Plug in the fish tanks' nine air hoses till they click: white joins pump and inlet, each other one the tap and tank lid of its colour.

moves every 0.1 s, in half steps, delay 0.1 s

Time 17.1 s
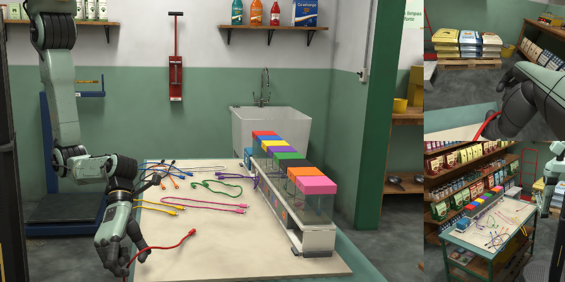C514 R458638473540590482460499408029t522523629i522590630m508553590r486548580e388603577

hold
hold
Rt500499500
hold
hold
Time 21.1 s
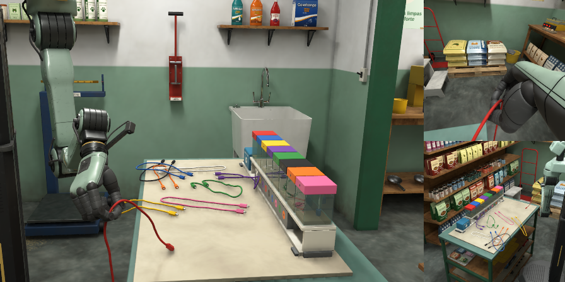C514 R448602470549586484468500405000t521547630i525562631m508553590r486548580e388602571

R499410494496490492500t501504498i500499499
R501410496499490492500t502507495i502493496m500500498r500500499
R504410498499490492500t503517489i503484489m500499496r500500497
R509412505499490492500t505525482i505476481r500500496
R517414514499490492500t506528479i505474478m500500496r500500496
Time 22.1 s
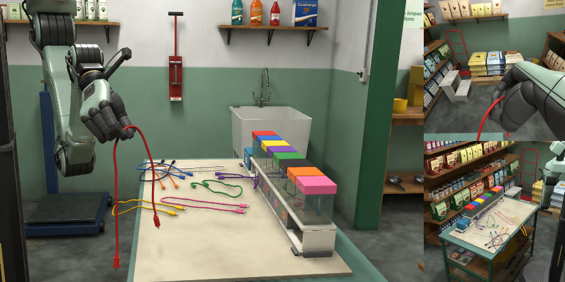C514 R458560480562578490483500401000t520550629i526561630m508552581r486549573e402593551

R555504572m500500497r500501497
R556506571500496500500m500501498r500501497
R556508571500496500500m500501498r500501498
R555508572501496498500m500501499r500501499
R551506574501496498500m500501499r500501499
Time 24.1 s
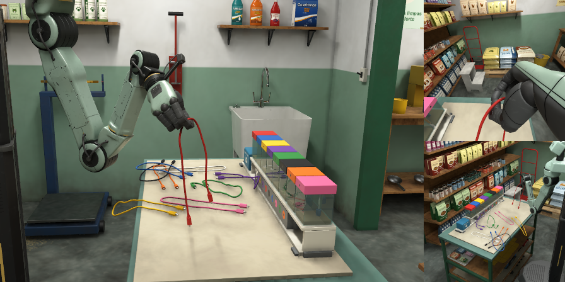C514 R488565533563577494491500400000t520550629i525561630m508554576r486552567e410598579

hold
hold
hold
hold
hold
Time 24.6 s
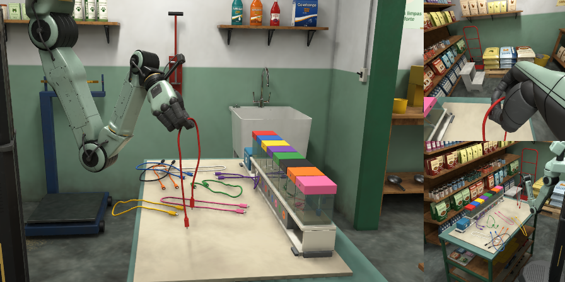C514 R488565533563577494491500400000t520550629i525561630m508554576r486552567e410598579

hold
hold
hold
hold
hold
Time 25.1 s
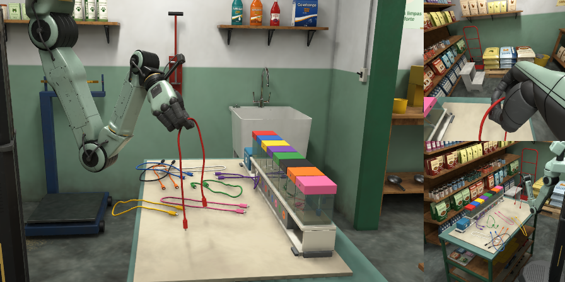C514 R488565533563577494491500400000t520550629i525561630m508554576r486552567e410598579

hold
hold
hold
hold
hold
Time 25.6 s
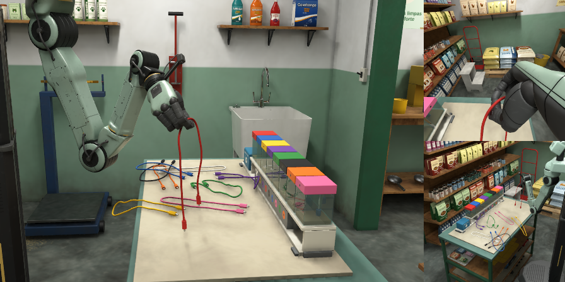C514 R488565533563577494491500400000t520550629i525561630m508554576r486552567e410598579

hold
hold
hold
hold
hold
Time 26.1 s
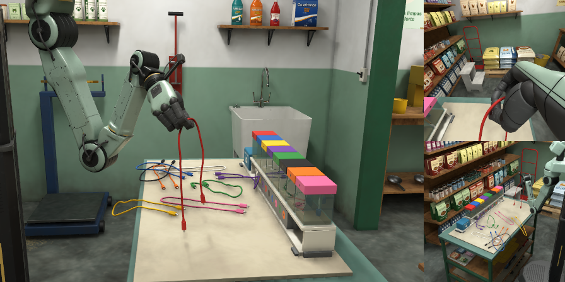C514 R488565533563577494491500400000t520550629i525561630m508554576r486552567e410598579

hold
hold
hold
hold
hold
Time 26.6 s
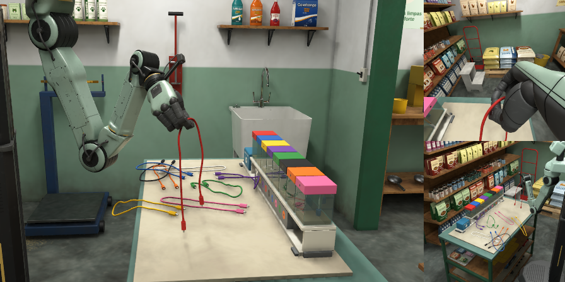C514 R488565533563577494491500400000t520550629i525561630m508554576r486552567e410598579

hold
hold
hold
hold
hold
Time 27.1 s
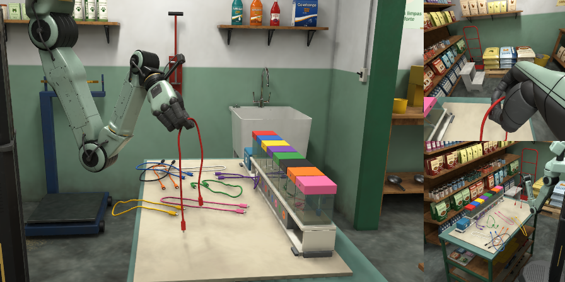C514 R488565533563577494491500400000t520550629i525561630m508554576r486552567e410598579

hold
hold
hold
hold
hold
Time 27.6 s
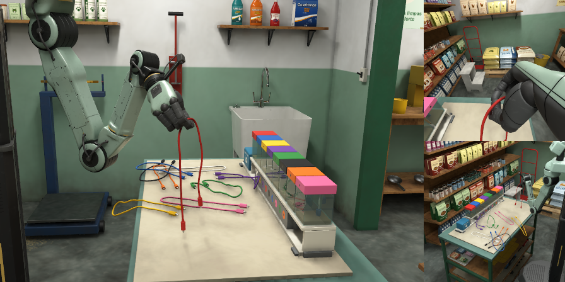C514 R488565533563577494491500400000t520550629i525561630m508554576r486552567e410598579

hold
hold
hold
hold
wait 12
R491512511500498503500
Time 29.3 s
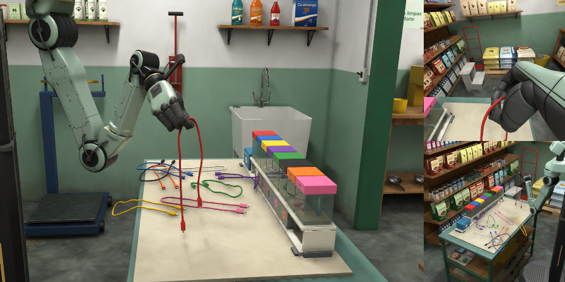C514 R488565533563577494491500400000t520550629i525561630m508554576r486552567e410598579

R481524521500496503500
R473536522500494503500
R469546513500494503500
R469558491501496506500
R471568466501498506500
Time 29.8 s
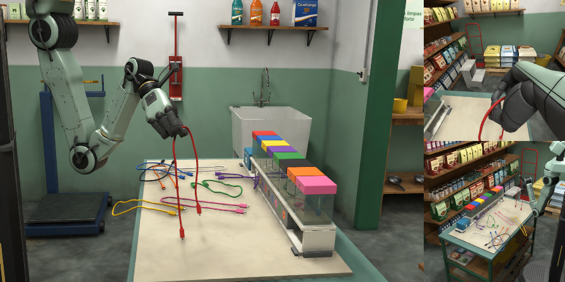C514 R483573537561579497494500400000t520550629i525561630m508554576r486552567e399602583

R476570450501502506500
R481568444501504506500
R485568442501502506500
R489566440499502504500
R492566440499502504500
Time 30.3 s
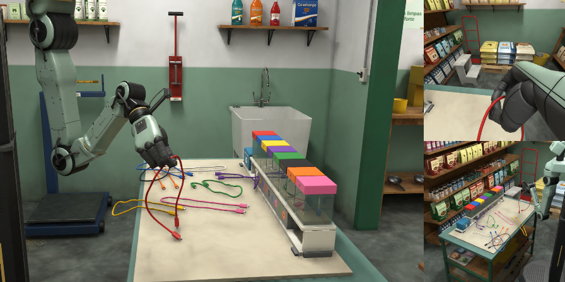C514 R476592524556582498494501400000t520550629i525561630m508554576r486552567e385604586

R495568439499502504500
R498568439499502507500
R502568440499500507500
R505566440498500506500
R503566438498500506500
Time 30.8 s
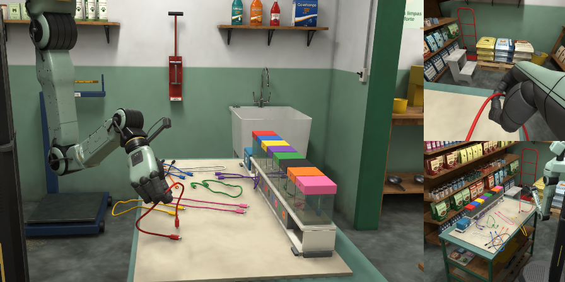C514 R475611507552585498494501400000t520550629i525561630m508554576r486552567e383604585

R504566437499500504500
R506564435499500504500
R506562435498502506500
R507560437498502506500
R506556441499502504500
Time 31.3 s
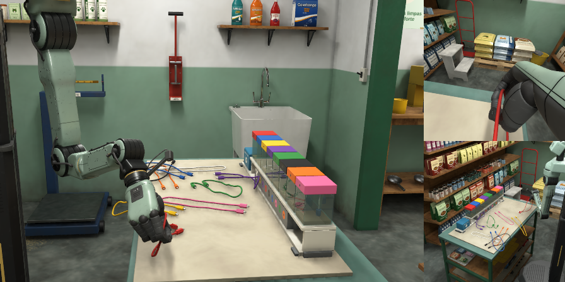C514 R476630490548588498494501400000t520550629i525561630m508554576r486552567e387603580

R504548447499500504500
R503540454499500504500
R505530465
R502514481
R501504496
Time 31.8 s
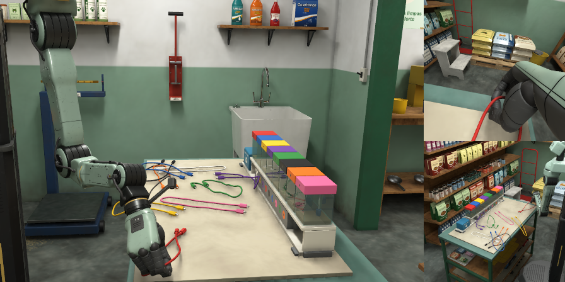C514 R477643476544590498494501400000t520550629i525561630m508554576r486552567e393602572

hold
hold
hold
hold
hold
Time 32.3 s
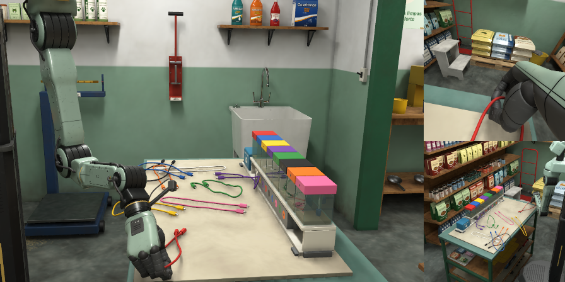C514 R477644476544590498494500400000t520550629i525561630m508554576r486552567e393601572

Rt506525484
Rt485477512
Rt485482513
Rt485477511
Rt491475507
Rt492474504
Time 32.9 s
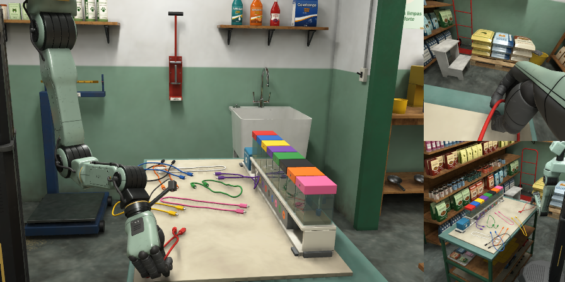C514 R477644476544590498494500400000t506531641i531537611m508554575r486552567e393601572

Rt493475502
Rt491475497
Rt486476492
Rt485477487
Rt498486494
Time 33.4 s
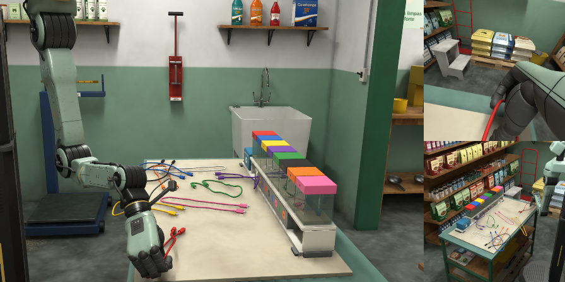C514 R477644476544590498494501400036t491490642i531536610m508554575r486552567e393601572

Rt507497501
Rt509503505
Rt505504504i496502507
Ri496508511
Ri497511513
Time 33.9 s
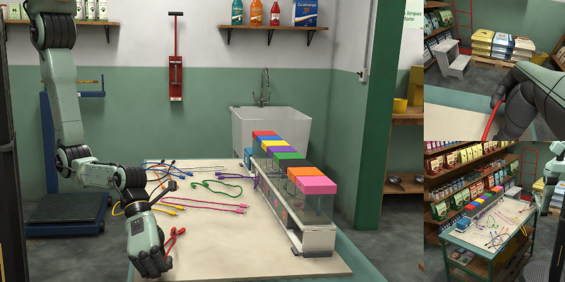C514 R477644476544590498494500400046t493480640i530537612m508554575r486552567e393601572

Ri499513513
Ri499514511
Ri500515510
Ri500516509
Ri500517508
